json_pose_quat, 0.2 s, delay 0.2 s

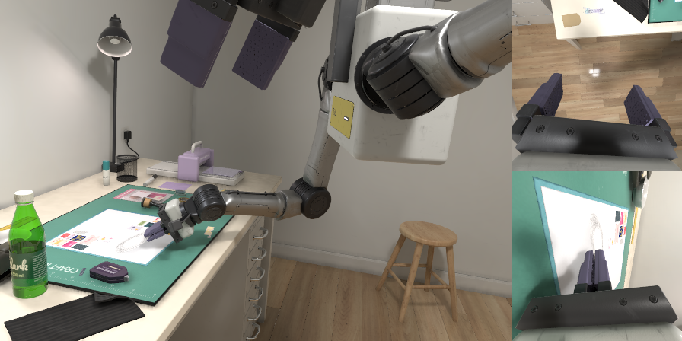R 522 -107 797, 85 8 -52, 52 5 85, 2. L 309 535 1235, 38 -17 -91, -47 -88 -3, 94. Base. Camera 285 889 1235, -2 -97 -24, -100 1 7
{"right": {"position": [0.522, -0.107, 0.797], "rotation": [0.328, 0.586, 0.646, 0.363], "gripper": 0.002}, "left": {"position": [0.309, 0.535, 1.235], "rotation": [0.036, 0.948, -0.239, 0.208], "gripper": 0.094}, "base": [0.000, 0.000, 0.000]}

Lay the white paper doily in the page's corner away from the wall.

{"right": {"position": [0.522, -0.107, 0.786], "rotation": [0.322, 0.589, 0.652, 0.353], "gripper": 0.022}}
